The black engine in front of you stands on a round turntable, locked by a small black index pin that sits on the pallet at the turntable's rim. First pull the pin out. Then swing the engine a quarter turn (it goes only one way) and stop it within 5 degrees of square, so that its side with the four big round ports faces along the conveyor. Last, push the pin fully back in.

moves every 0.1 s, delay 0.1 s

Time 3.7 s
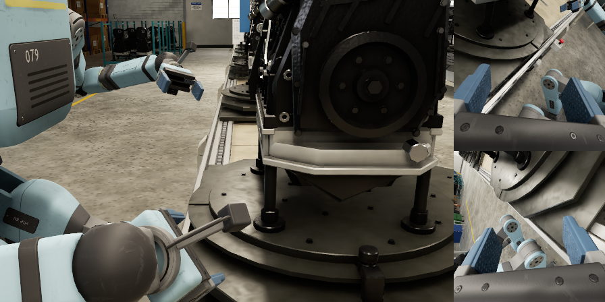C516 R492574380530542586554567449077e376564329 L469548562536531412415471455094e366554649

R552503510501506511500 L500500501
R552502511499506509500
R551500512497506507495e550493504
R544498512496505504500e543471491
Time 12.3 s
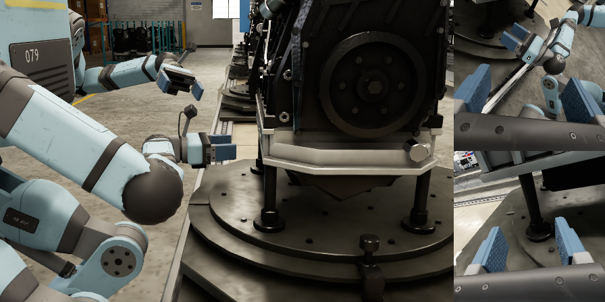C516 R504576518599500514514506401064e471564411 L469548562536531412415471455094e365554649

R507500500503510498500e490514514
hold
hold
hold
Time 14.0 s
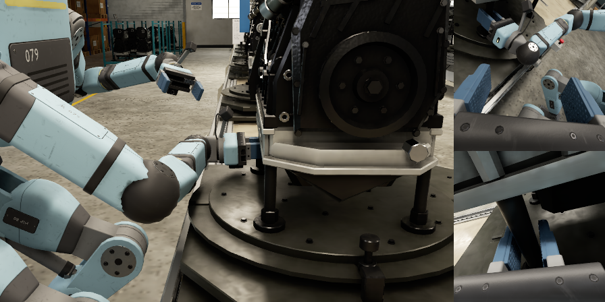C516 R526577519600497502502509400025e468567419 L469548562536531412415471455094e365554649

hold
hold
R499500499
R497500498503499500500
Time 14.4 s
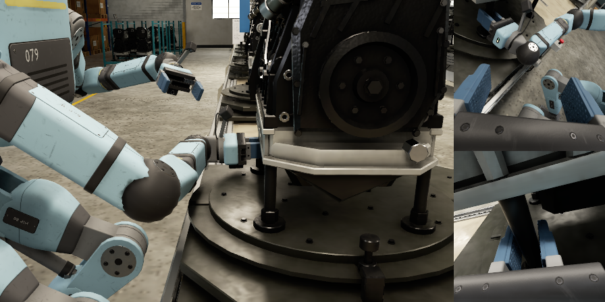C516 R526577519600497502502507400024e469567419 L469548562536531412415471455094e365554649

R493500495504498500500
R488500490504496500500
R482500484504494500500e498502475
R477500479504493500500e497502467
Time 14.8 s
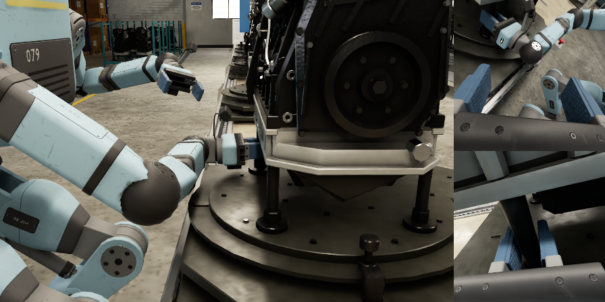C516 R524577518600497507507506400024e469567416 L469549563536531412415471455094e365554649

R474500473505492500500e495502460
R473500467505491500500e493500453
R474500463505490501500e491497448
R477501461505490502500e490494446
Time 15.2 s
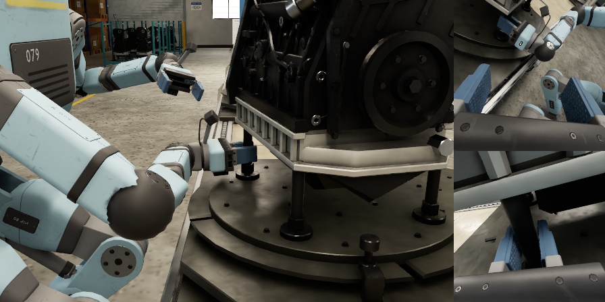C516 R515577508598496522522505403024e468566401 L469549563536531412415471455094e365554649

R481501460505489502500e489491446
R485501460504489503500e487487446
R489501460504490503500e485484448
R493501460504490503500e483482449
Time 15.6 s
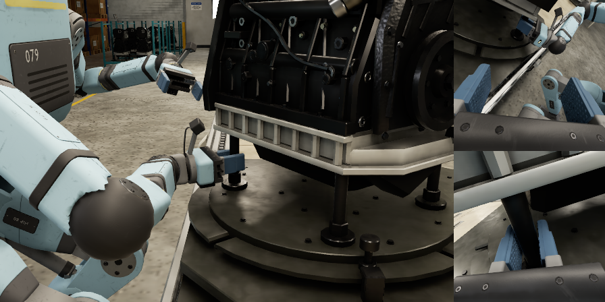C516 R507577492592495539539506408023e465560378 L469548563536531412415471455094e365554649

R496501460503489504500e481479450
R500501458503490504500e479477452
R503501457503490504500e477477455
R507501456503491504500e475477457
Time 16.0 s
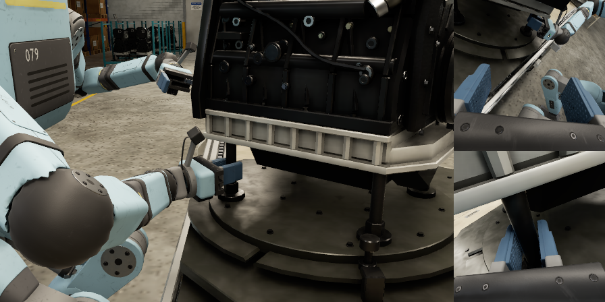C516 R505577476583495556556506418023e458551357 L469548563536531412415471455094e365554648

R510500457503492504500e475479463
R513500460503492504500e477481469
R515500464503493504500e480484475
R515500470503494504500e484487481
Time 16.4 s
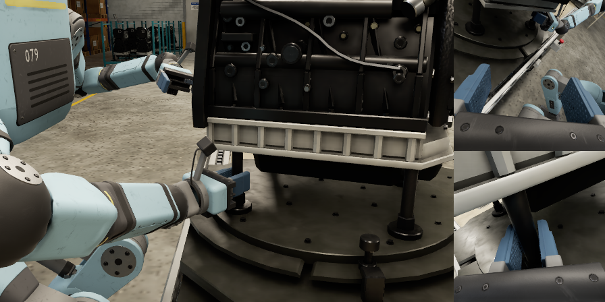C516 R508577460572495569569506428024e448542341 L469548562536531412415471455094e365554649

R514500476502495505500
R513500481502495505500
R510500486502496505500
R508500490502497505500
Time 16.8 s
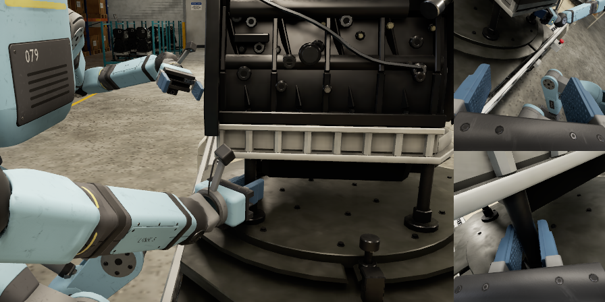C516 R513577450565495576576506435024e443537335 L469548562536531412415471455094e366554649

R505500493502498504500
R503500496502498504500
R501500498
hold
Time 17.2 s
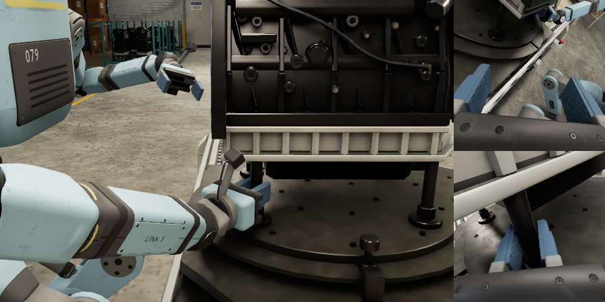C516 R516577447562495578578506438024e442535333 L469548562536531412415471455094e365554649

R500500500
hold
hold
R500500500502500504534
hold
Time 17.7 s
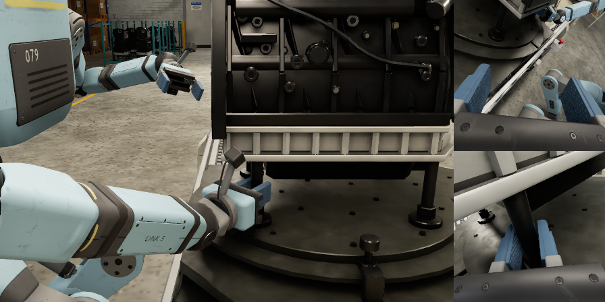C516 R516577447563496578578506438023e442534333 L469548562536531412415471455094e365554649

hold
hold
hold
hold
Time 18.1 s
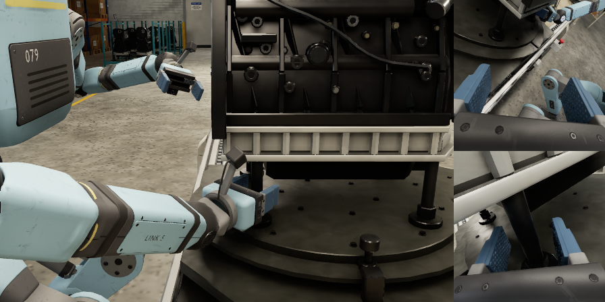C516 R516577447563496578578509438057e442534333 L469548562536531412415471455094e365554649

R493501491499501501500
R482501476498501502500
R483499467494502503500e473482478
R498496468487503504500e479477482
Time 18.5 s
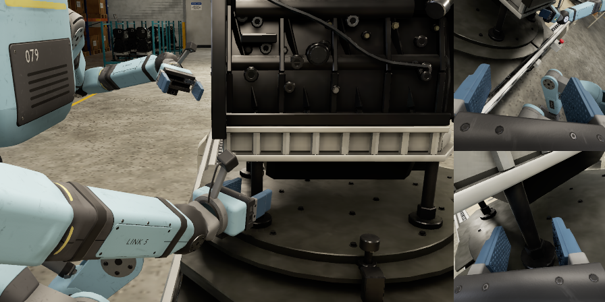C516 R511577440564500577577509436057e437533329 L469548562536531412415471455094e366554649

R515491470483503506500
R527487470483502508500
R534486471483501509487 L500500500
R538487473484500509500
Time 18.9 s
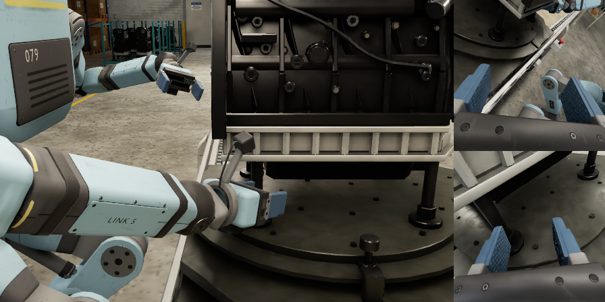C516 R519573427565525572574500432057e431522323 L469548562536531412415471455094e365554649

R539487475485499509472
R540488475485499510500
R540489476484499510485
R537492479484498511500
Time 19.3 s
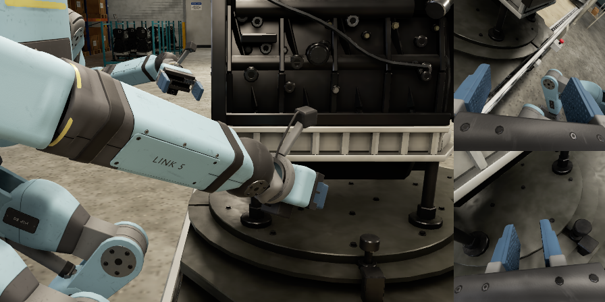C516 R536567416559549564575495434019e439503326 L469548562536531412415471455094e365554649

R533495483485498512486
R529499486486498513500
R524501489486498513500
R519504493486499513500e527481528
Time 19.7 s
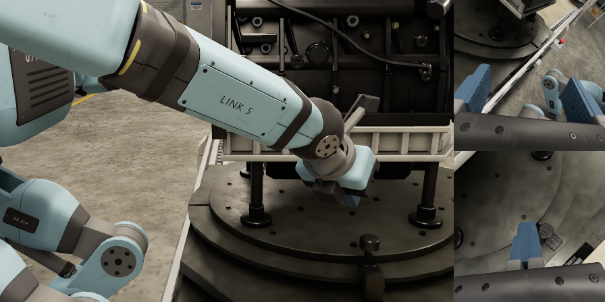C516 R550566409545572552579495438000e450491335 L469548562536531412415471455094e365554649

R514507496487499513500e526482529
R509509498487499514500e522492525
R505510499489499512500e518502519
R502507500494499506500e510504510
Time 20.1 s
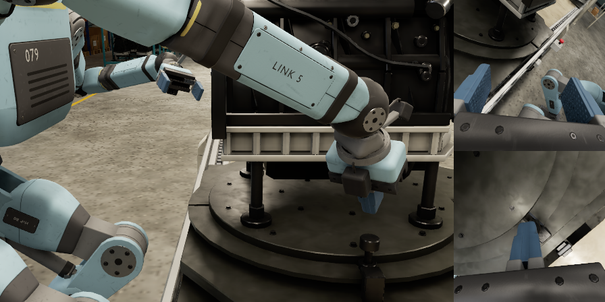C516 R555569407528589537580499441000e461485347 L469548562536531412415471455094e365554649

hold
R500499501500500500500
hold
R501505502
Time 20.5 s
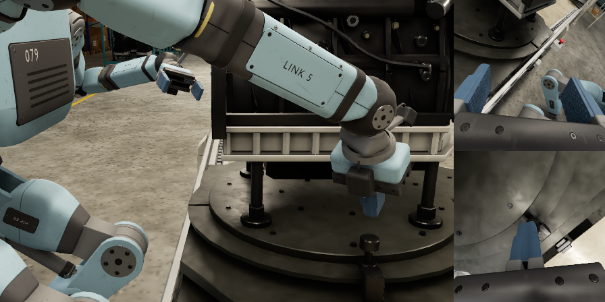C516 R556570408525591534581500441000e463486350 L469548563536531412415471455094e365554649

R503518505
R505527507
R504525505
R502519502
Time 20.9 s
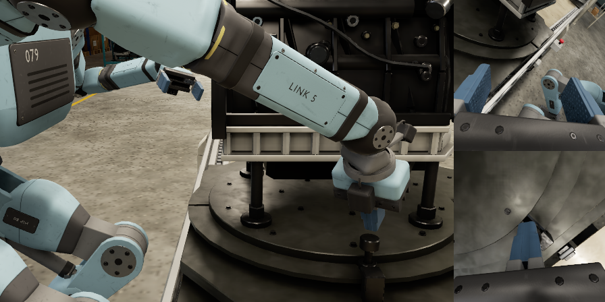C516 R557578410525591534581500441000e466490352 L469548562536531412415471455094e365554649

R500516501
R501519501
R501522502
R501522502
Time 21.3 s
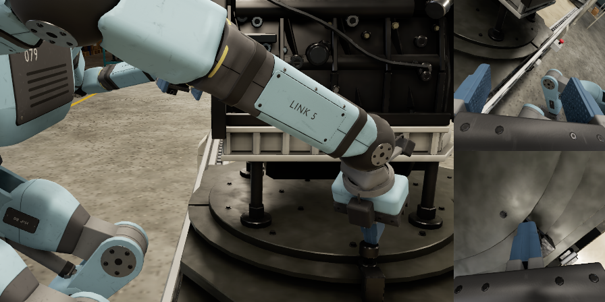C516 R558583410525591534581499441000e468494353 L468548563536531412415471455094e365554648

hold
R501513502
hold
hold
R498494497501500500510e497491497
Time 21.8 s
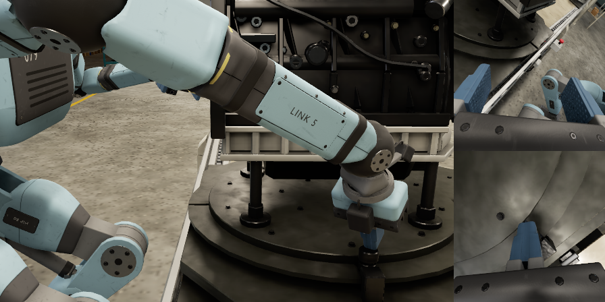C516 R558585410525591533581499441000e468496354 L468548563536531412415471455094e365554648

R495476490501500500536
R492464478
R489467468500501499540
R489476462500501500540
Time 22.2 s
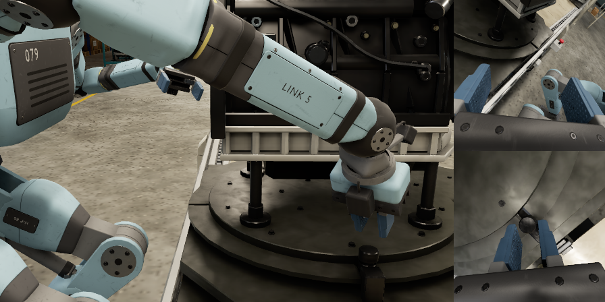C516 R555574403525591534581499441036e464490349 L469548563536531412415471455094e365554648

R490481463501501500526e473503473
R494488476
R498496492500500500500
hold
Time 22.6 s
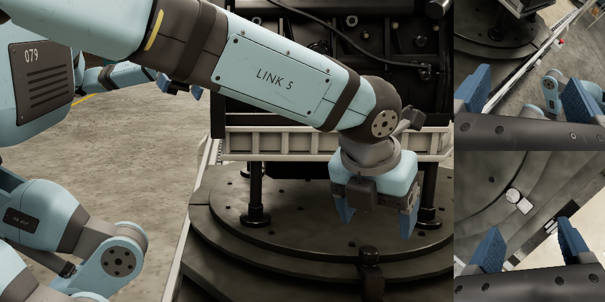C516 R552567391526590534580500440069e454490339 L469548562536531412415471455094e365554649

hold
hold
R500501500
hold
hold
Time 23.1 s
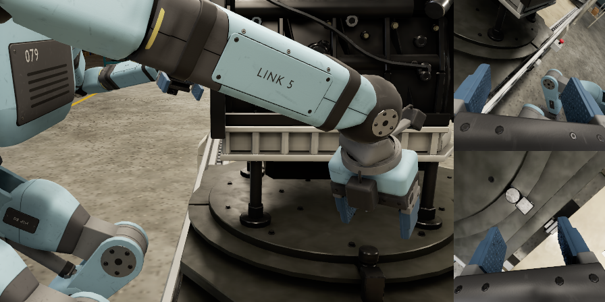C516 R552567391526590534580499440069e454489339 L469548562536531412415471455094e365554649

hold
hold
hold
hold
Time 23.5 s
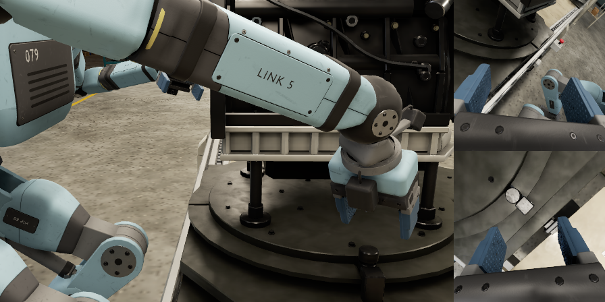C516 R552567391526590534580499440069e454489339 L469548562536531412415471455094e365554649

hold
hold
hold
hold
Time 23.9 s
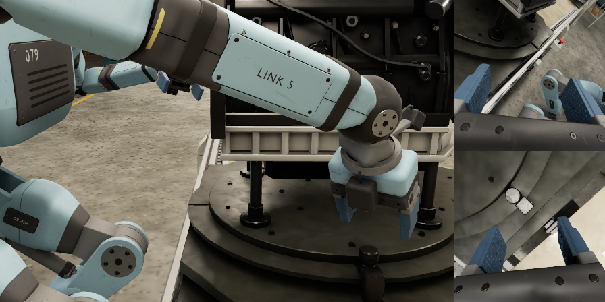C516 R552567391526590534580499440069e454489339 L469548562536531412415471455094e365554649

done
